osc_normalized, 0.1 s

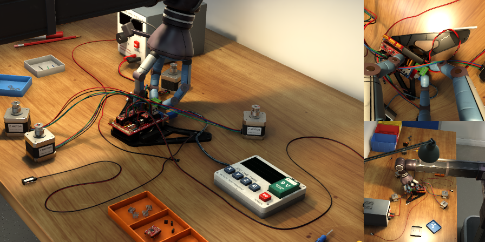R 26 731 42, 2 -29 -96, -13 95 -29, 44, tips 0 -50 147, 17 10 147, -17 11 148. Camera 882 102 589, -68 55 -49, 61 79 4

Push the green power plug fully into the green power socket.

[-0.005, 0.006, 0.001, 0.000, 0.000, 0.000, 0.40, 0.000, 0.000, 0.000, 0.000, 0.000, 0.000, 0.000, 0.000, 0.000]
